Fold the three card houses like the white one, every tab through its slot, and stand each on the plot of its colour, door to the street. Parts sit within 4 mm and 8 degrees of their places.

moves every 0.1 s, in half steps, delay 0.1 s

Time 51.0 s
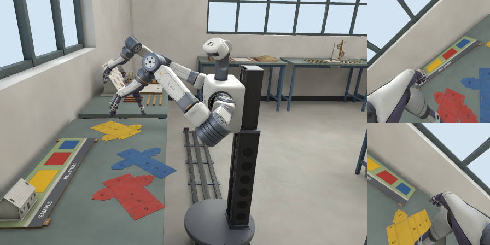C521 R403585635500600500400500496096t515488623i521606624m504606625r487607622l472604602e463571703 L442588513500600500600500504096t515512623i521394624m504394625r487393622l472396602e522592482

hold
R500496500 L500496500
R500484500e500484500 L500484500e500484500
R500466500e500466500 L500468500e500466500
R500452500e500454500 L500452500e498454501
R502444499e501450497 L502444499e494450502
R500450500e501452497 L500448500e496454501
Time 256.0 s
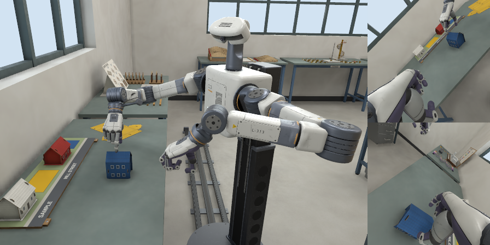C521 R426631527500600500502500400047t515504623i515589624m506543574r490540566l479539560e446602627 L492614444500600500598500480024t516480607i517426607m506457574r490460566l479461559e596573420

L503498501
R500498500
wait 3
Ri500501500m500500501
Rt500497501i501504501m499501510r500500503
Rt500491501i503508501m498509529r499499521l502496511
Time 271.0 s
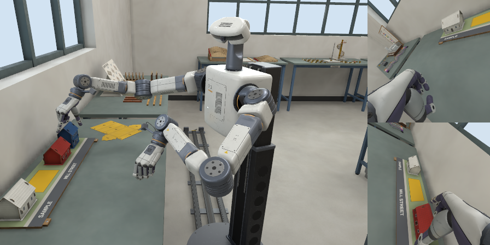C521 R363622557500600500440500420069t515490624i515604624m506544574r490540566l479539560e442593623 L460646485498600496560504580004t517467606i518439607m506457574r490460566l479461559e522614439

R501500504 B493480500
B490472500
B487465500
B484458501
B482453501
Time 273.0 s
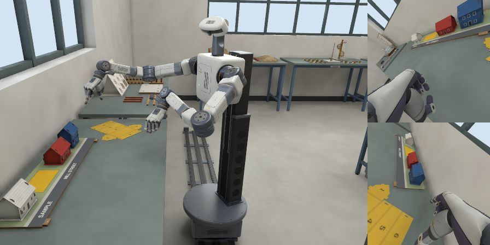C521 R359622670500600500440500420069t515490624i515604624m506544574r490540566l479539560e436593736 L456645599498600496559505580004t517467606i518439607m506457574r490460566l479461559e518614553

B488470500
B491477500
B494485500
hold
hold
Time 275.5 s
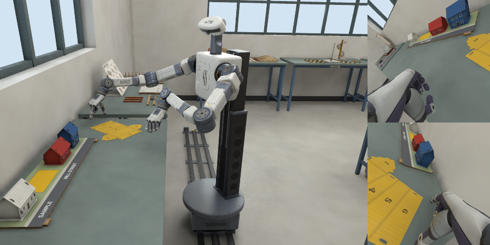C521 R358653682500600500441500419069t515490624i515604624m506544574r490540566l479539560e439606747 L455651611498600496559504580004t517467606i518439607m506457574r490460566l479461559e521615567

hold
R501510497
R505526496
R508540497
R508546497
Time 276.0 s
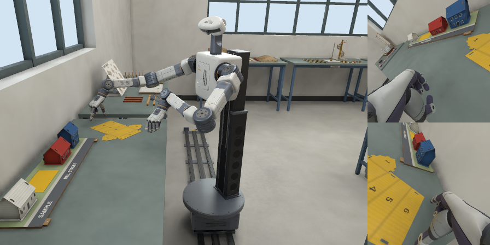C521 R359656682500600500441500419069t515490624i515604624m506544574r490540566l479539560e439607747 L455651611498600496559504580004t517467606i518439607m506457574r490460566l479461559e521615567

R507538495
R508528493
R508516493
R510508492
R516502490e502500512
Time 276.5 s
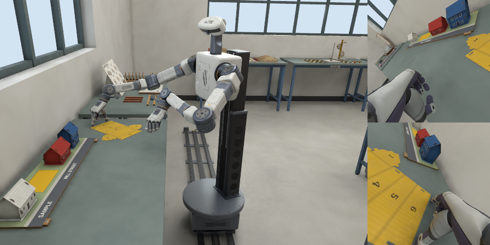C521 R361664681500600500441500419069t515489623i515604624m506544574r490540566l479539560e441611746 L455651611498600496559504580004t517467606i518439607m506457574r490460566l479461559e521615567

R524502485i501500500
R532502476t501500500i501499500
R544502467
R549502464
R550502463
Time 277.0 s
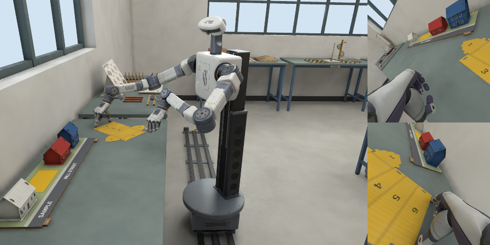C521 R369664675500600500441500419069t514489623i515604624m506544574r490540566l479539560e442612749 L455651611498600496559504580004t517467606i518439607m506457574r490460566l479461559e521615567

R550502463
R552502462t502501500
R552502462
R552502460
R549502464t501501501
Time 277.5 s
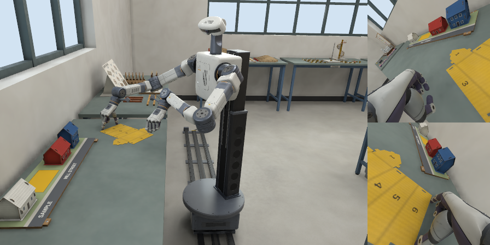C521 R382664665500600500441500419069t515489623i515604624m506544574r490540566l479539560e444615751 L455651611498600496559504580004t517467606i518439607m506457574r490460566l479461559e521615567

R546502467i500499500
R537502472i500497501
R528502477i501496501
R515498488t502501500i501495501e497496499
R502494499i501495501
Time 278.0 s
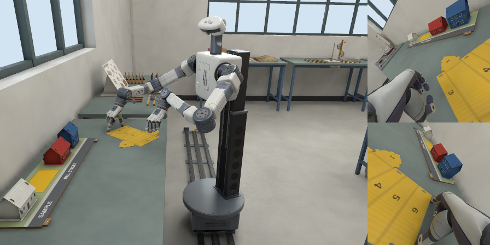C521 R392664658500600500441500419068t515490624i515601625m506544574r490540566l479539560e446618750 L455651611498600496559504580004t517467606i518439607m506457574r490460566l479461559e521615567

R490480508i501495502
R488460508t500499500i500501501
R489456506t499499500i499505499
Ri499506498
R498494501
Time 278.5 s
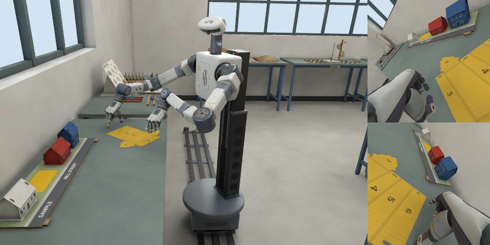C521 R390657659500600500441500419067t516489624i515600626m506544574r490540566l479539560e444615751 L455651611498600496559504580004t517467606i518439607m506457574r490460566l479461559e521615567

hold
hold
R507498495500484500500t500514501i500491500
R515496488500470500500t500515500 L500502500
R522494484500462500500i500492499 L500504500
R527494480500460500500t499501500i500501500r500500499 L500506500
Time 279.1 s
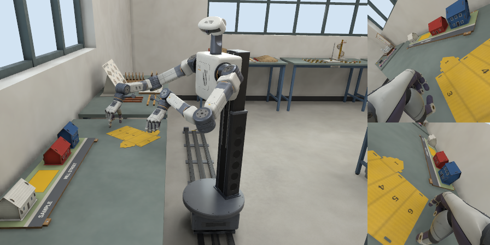C521 R392656658500600500453500412050t516502624i515591626m506544574r490540566l479539560e444614751 L455651611498600496559504580004t517467606i518439607m506457574r490460566l479461559e521615567

R530494477500460500500t499507501i500493500m500500498r500500498l500501498 L500504500
R532492476500460500500t500501500i500499500m500499500r501500500l501500500 L500504500
R530492477500460500500t500505500i500495500m500500499r500500499l500500499 L500506500
R531492479500460500500t500507500i500494500m500500497r500501498l500500498 L500506500
R532492476499460498500t499498499i500502498m500500501r500500501l500500501 L500506500
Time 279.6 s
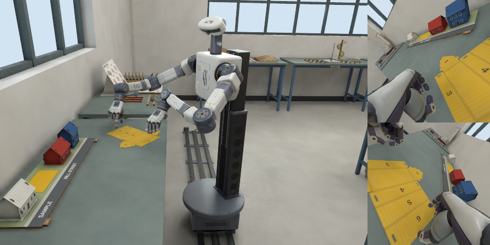C521 R399654652499600500487500401043t515507624i515587626m506543573r490540565l479539559e442613747 L455653611498600496559504580004t517467606i518439607m506457574r490460566l479461559e522616567

R531492479500460500500 L500504500
R530494477500460500500r500500502l501500502 L500504500
R531494479500460500500 L500504500
R530494477501462497500t501499500 L500506500
R530492477502462499500 L500506500
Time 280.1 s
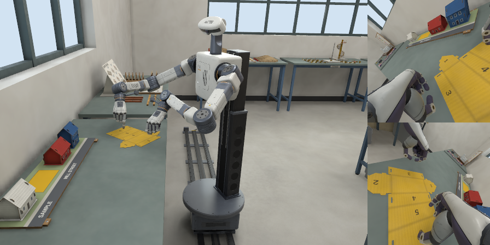C521 R408653646500600500523500403046t514505623i515589624m506543575r490540566l479539560e441612739 L455654611498600496559504580004t517467606i518439607m506457574r490460566l479461559e522616568

R532492476500460500500t500499500 L500506500
R531492479500460500500 L500506500
R531492479500460500500
R530492477500460500500 L500504500
R529496479502460499500 L502504499
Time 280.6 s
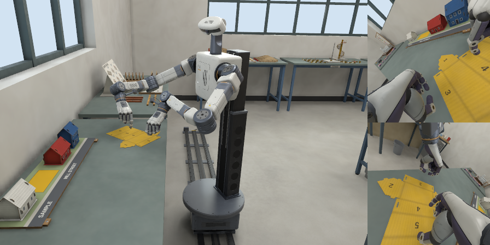C521 R415651641499600500555500417047t515504623i515589624m506543575r490541566l479539560e440610729 L455655611498600496559504580004t517467606i518439607m506457574r490460566l479461559e522617568

R525494481501460497500 L502506499
R520494484500462500500e498482458
R516496490500464500500e498480465 L500502500
R507498495500476500500
hold
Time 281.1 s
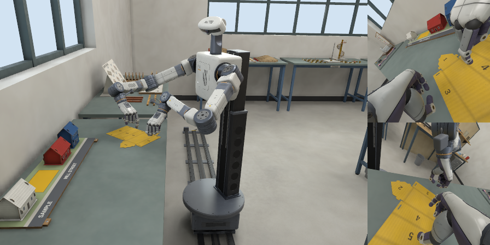C521 R421649637500600500580500440047t515504623i515589624m506543575r490541566l479539560e440607718 L455656611498600496559504580004t517467606i518439607m506457574r490460566l479461559e523617568

hold
hold
R500512500 L500506500
R500524500 L500512500
R503536501 L500520500
R503544501 L500524500
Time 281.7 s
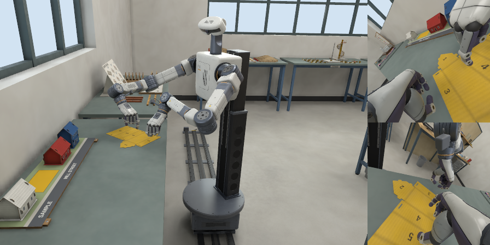C521 R421652636500600500581500441047t515504623i515589624m506543575r490541566l479539560e440607717 L455657611498600496559504580004t517467606i518439607m506457574r490460566l479461559e523618568

R503550501 L501526502
R500548500 L503526501e504504501
R500536500 L500524500
R500526500 L499522498
R500518500 L500518500
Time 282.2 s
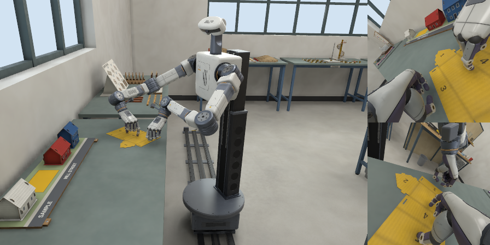C521 R421663637500600500581500441047t515504623i515589624m506543575r490541566l479539560e442611716 L455664611498600496559504580004t517467606i518439607m506457574r490460566l479461559e524619568

R500524500t501500500 L500514500
R498526501t501501500
R498526501
Ri499501501
Rt501502500
hold
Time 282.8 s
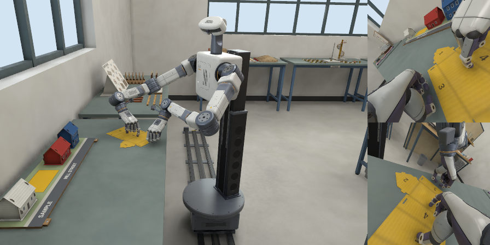C521 R422663636499600500581500441048t516503623i516589624m506543575r490541566l479539560e443611715 L456666611497600496559505580004t517467606i518439607m506457574r490460566l479461559e525620569

hold
hold
L494502496
Rt501503499 L494504496
Ri498501500
hold
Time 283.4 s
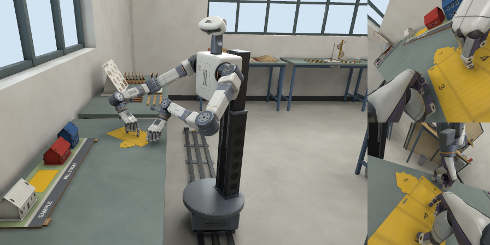C521 R421663636500600499581500442048t516503623i515589624m506543575r490541566l479539560e443611715 L455666611497600496559505580004t517467606i518439607m506457574r490460566l479461559e525620569

Rt500503500
Rt499503500i498501500
L494504500
Rt498502500i499501500 L489512504
Rt498502500 L485514505
L487510505
L488506502
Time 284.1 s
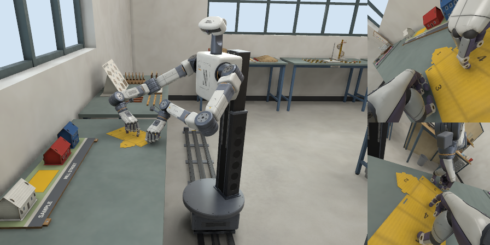C521 R421663637500600499581500442047t515504623i515589624m506543575r490541566l479539560e443611715 L454668612497600496559505580004t517467606i518439607m506457574r490460566l479461559e524621570

L491504503502500499500
L492502503
L492498501
L492494501
Rt498502500 L491488503t502500501i500500501
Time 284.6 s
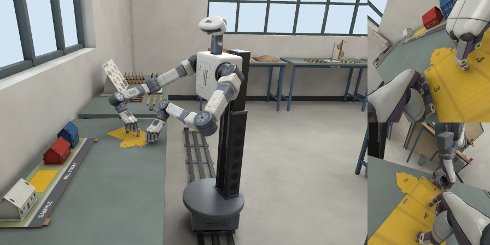C521 R422663637500600500581500441047t515504623i515589624m506543575r490541566l479539560e443611715 L453668613498600497559504580004t516467606i518439607m506457574r490460566l479461559e523621571

L489484504
L486480507
Rt498502500i499502500 L482478509t503500500
L477478512
L474480516i500499500
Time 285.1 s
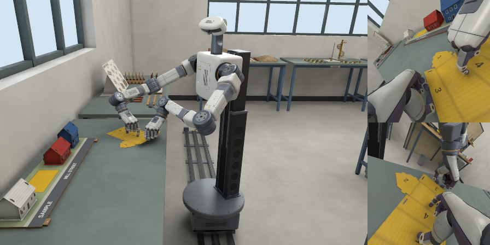C521 R422663636500600500581500441047t515504623i515588624m506543575r490541566l479539560e443612715 L452663614498600497559504581004t516467607i518439608m506457574r490460566l479461559e521620571

Ri500503501 L472486516i500499500e472490512
Rt499502500 L472492516t504501500
Ri500504501 L472498516t504501500
L474504516
Rt499502500 L476506515t504501501
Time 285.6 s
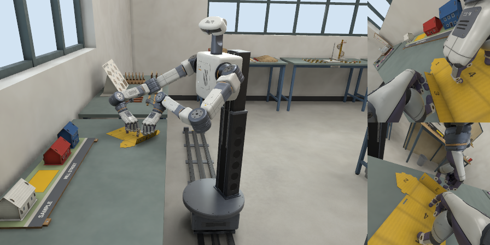C521 R422663637500600499581499441047t515504623i515588625m506543575r490541566l479539560e443612715 L447658617497600497559504580004t517467605i518439607m506457574r490460566l479461559e516618574

L477510512
Ri500504499 L479512512t500500501i500500501
L484508508t499497500i500503500m500500498r500500499l500499499
L487498505t499494498i500505498m500500497r500500497l501500497
R500524500i499504500 L490488508499508498500i501505498m500500497l501499497
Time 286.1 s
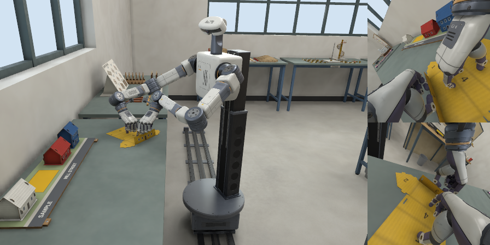C521 R421663637500600499581500441047t515504623i515589624m506543575r490541566l479539560e443612715 L443657621497600497559504580002t518466605i518440607m507456573r490460565l478461558e512618577

R498518501i499504500 L495480517500522500500t500503501i500498501m500500502r500500502l500500502
R500510500 L504482528500534500500i499496502m500500502r500500502l500500502
R500500500 L512490534500538500500e507486483
R496494501 L518500538500540500500m500500501r500500501l500500501e509488484
R486492509i500501500 L522504539500540500500t500501501
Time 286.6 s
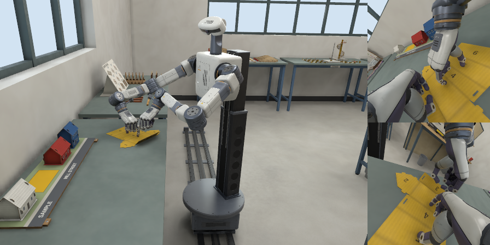C521 R421663637500600500581500441047t514505623i514592624m506543575r490541566l479539560e442612715 L444654627497600497577504564004t518467606i518439607m507457573r490460565l479461559e511616576

R478494516t500499500i501497500 L523506541500540500500
R477498519 L524506543502540499500
R477502519 L523506541502540499500
R476502517i500499500 L522506539500540500500
R481506513 L522506539500538500500e505492490
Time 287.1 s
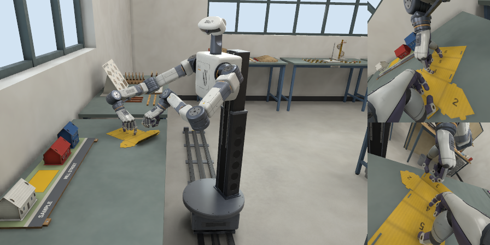C521 R416662641500600500581500441047t514505623i515590624m506543575r490541566l479539560e442610716 L450655638496600499595504532005t518467606i518439608m507457574r490460566l478461560e514615573

R490512508 L523506541500538500500e503490490
R497520503 L521506541500540500500
R500522500t499500500 L521508541500540500500
R500526500 L520512539502540499500
Rt499500500 L518516538502540499500
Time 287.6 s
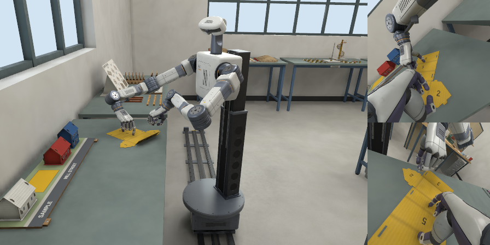C521 R414663642499600500581500441047t515504623i515589624m506543575r490541566l479539560e442610716 L456656649495600499600505498005t518467606i518439608m507457574r490460566l478461560e515613571

L513522536502540499500
L510528535500538500500
Ri499500501 L508532529499538498500e497494497
L505532526501540497500e494488496
L501528521502540499500e495486493
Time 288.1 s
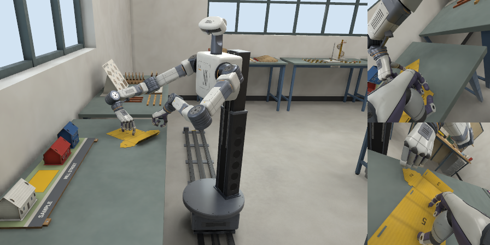C521 R414663642500600500581500441047t515504623i515589624m506543575r490541566l479539560e442610716 L460662658496600501593504463005t518467606i518439608m507457574r490460566l478461560e515613570

L501524515502540499500e495482493
L499514509502532499500
L497508503502516499500
hold
L497502497500500500500
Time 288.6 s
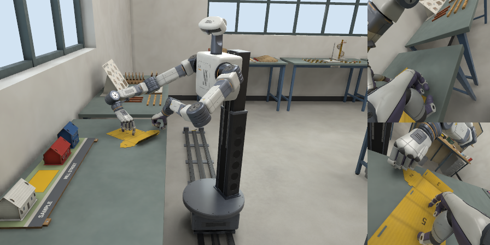C521 R414663642500600499581500441047t515504623i515589624m506543575r490541566l479539560e442610716 L460666661497600502581504441005t518467606i518439608m507457574r490460566l478461560e514609569

hold
Rt498501499 L495502498
Rt497501499i499501500 L492510490
Rt496501499 L487516481
Rt496501500 L486514478
Rt496502500 L487506481
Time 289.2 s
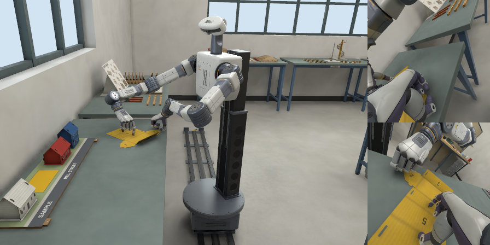C521 R414663642500600499581499441047t514504622i515590624m506543575r490541566l479539560e442610716 L459668659496600502581504441004t518467606i518439608m507457574r490460566l478461560e515609568

L488504485
Rt497501500 L490504489
L490504491
L490504491t499500500
Rt497501501 L492500490t499500501
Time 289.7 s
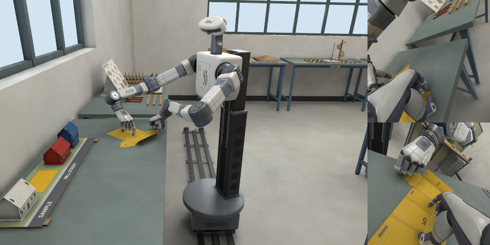C521 R414663642500600499581500441047t514504623i514590624m506543575r490541566l479539560e442610716 L458668657496600502581504441005t518467606i518438608m507457574r490460566l478461560e516608567

L492492490t498500501i500501500
Ri501500501 L491482493
L491476493
L487470488
Ri502501500 L485466482t499499499
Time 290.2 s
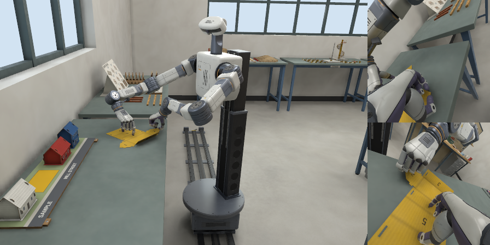C521 R414663642500600499581500441047t514504624i514589624m506543575r490541566l479539560e442610716 L457664656496600502581504441005t518468607i518438608m507457574r490460566l478461560e515606566

L481464475
L477466470i500502500e499462485
L473470467i500502500
L470476462t498498499
L468482458
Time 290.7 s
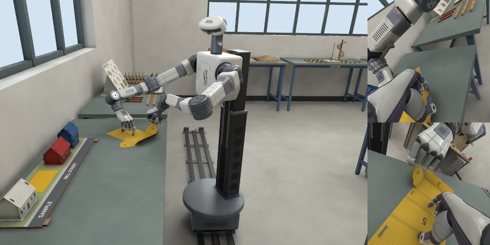C521 R414663642499600499580500441047t514504624i514589624m506543575r490541566l479539560e442610716 L453654651496600503580505441005t518468607i518439608m507457574r490460566l478461560e515598563

L465488455
Ri502501501 L464496451
Ri503501501 L464504451
L464512453t498498500
Ri503501500 L466518453t498498500
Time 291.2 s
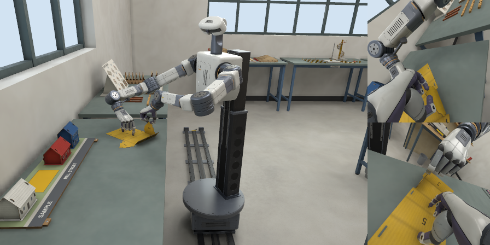C521 R414663642499600499580500441047t514504624i515589624m506543575r490541566l479539560e442610716 L445650640496600502581505441005t517468606i518438608m507457574r490460566l478461560e517592560

Rt497500500 L466520457
L466522459i500499500
Rt497500499 L458530449
L449540433t501500500e498500501
Ri501500500 L440532421t501501500
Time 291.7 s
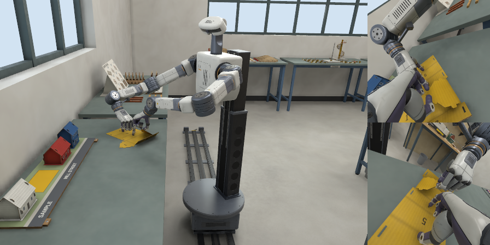C521 R414663641499600499580500440047t515504623i516590624m506543575r490541566l479539560e442610716 L437656628497600502581504441003t516466606i518439608m507457574r490460566l478461560e518593559

L434516417
Rt496501500 L434506415
Ri501500501 L436506415t501501501
L434506415
L436506417
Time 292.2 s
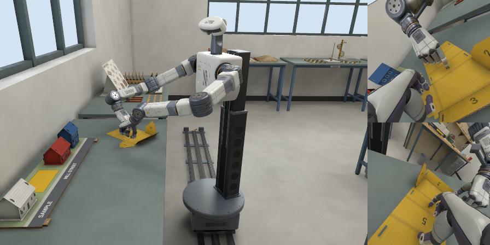C521 R414663642499600499580500441047t514504623i515590624m506543575r490541566l479539560e442610716 L421659607497600503581504441004t517467606i518439608m507457574r490460566l478461560e516594561

Ri501499501 L441514423
L449522433
Rt496500501 L465534455
L481538475
L490528491
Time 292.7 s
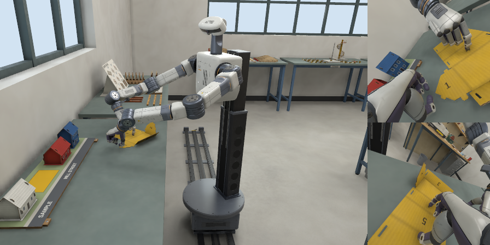C521 R414663642500600499580500441047t514504623i515589624m506543575r490541566l479539560e442610716 L409664591497600503581504441004t518467607i518439608m507457574r490460566l478461560e508599569

Rt497500500 L495514498
Le499494498
hold
Ri500500501
hold
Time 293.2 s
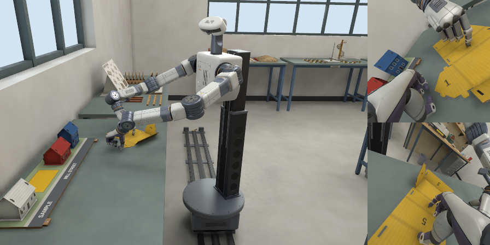C521 R414663642500600499580500441047t514504624i515589624m506543575r490541566l479539560e442610716 L409666591496600502581504441004t518467607i518439608m507457574r490460566l478461560e507600570

hold
Ri501500500
L496506499
L496508499
Ri501500500
hold
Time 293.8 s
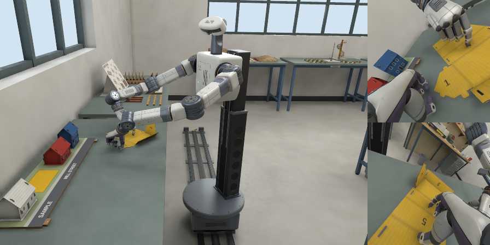C521 R414663642500600499581500441047t514504624i515589624m506543575r490541566l479539560e442610716 L409666591496600502581504441004t518467607i518439608m507457574r490460566l478461560e507600571

hold
L499510504500502500500
Ri501501500 L502518512500504500500
L505516513
L505508513
L506508511
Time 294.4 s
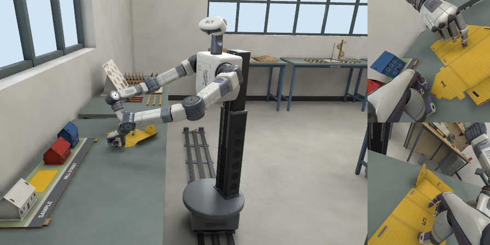C521 R414663642499600500581500441047t514504624i515589624m506543575r490541566l479539560e442610716 L410668593496600502580505440004t518467606i518439608m507457574r490460566l478461560e507601570

L503508509t500501500
L502508506
L502506506
L501500504
Rt498501499 L499494504
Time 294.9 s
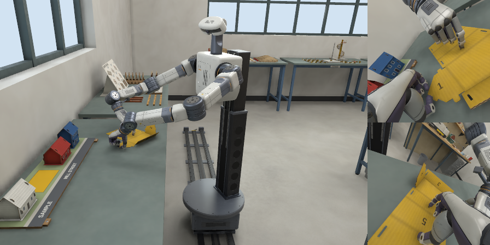C521 R414663642499600500581500441047t514504624i515589624m506543575r490541566l479539560e442610716 L411668595496600502580505440004t516467606i518439608m507457574r490460566l478461560e509601569

L499484504
Rt497501500 L500476506t502500500
L504470511
Rt496501500 L508466516i500501499e505470483
Rt497501500i500500501 L512466521t503499500e508470482
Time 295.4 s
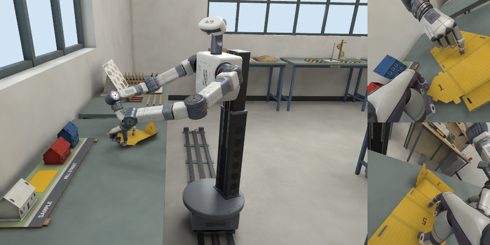C521 R414663642500600500581500441047t514504623i515590624m506543575r490541566l479539560e442610716 L413662596496600502580505440006t516468607i518438608m507457574r490460566l478461560e510599567

L514468527
Rt497502500 L520472531i500502500
L524476536501500497500t503498500
L525484540
Ri500499500 L527492539
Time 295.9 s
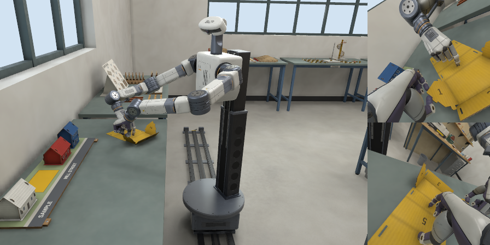C521 R414663642500600499581500441047t514505623i515590624m506543575r490541566l479539560e442610716 L418652603496600502580504440005t517468606i518439608m507457574r490460566l478461560e513592562

Rt497502500 L530498542t504499501
Rt498503500 L527500541i500500499
L527504541t501500500i500499500
L527510541e508490493
Rt498504501 L526516537t499500500
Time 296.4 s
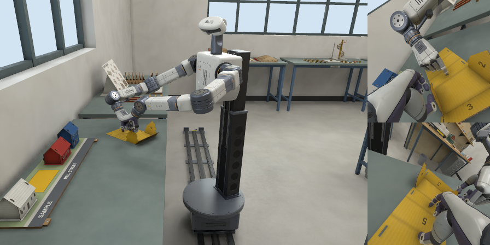C521 R414663642500600500581500441047t514505623i515590624m506543575r490541566l479539560e442610716 L426652614496600502580504440003t520466607i518439608m507457574r490460566l478461560e516590560

L522516532
Ri501498501 L513498519t499501500
L501474504t499501500
L483454483505500496500
L472452468512500492500t499500500
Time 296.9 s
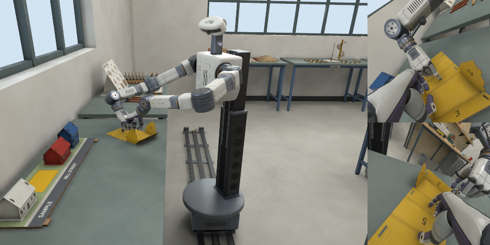C521 R414663642499600500581500441047t514505624i515590624m506543575r490541566l479539560e442610716 L430649619497600503580504440004t519467606i518439608m507457574r490460566l478461560e517588559

Rt498504500 L458470447518500485500t499500500
L451492439523500481500
L448512438527500480500
L453522447527500480500
L464524458525500481500
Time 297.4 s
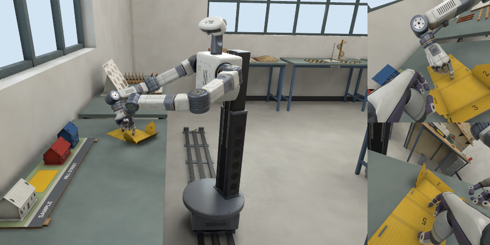C521 R414663642500600500581500441047t514505624i515590624m506543575r490541566l479539560e442610716 L420645606510597521580504441004t518467606i518439608m507457574r490460566l478461560e513590562

L474520469523500481500
Rt498504499 L485512482515500488500
Ri500498500
Ri500497500
Rt498504500
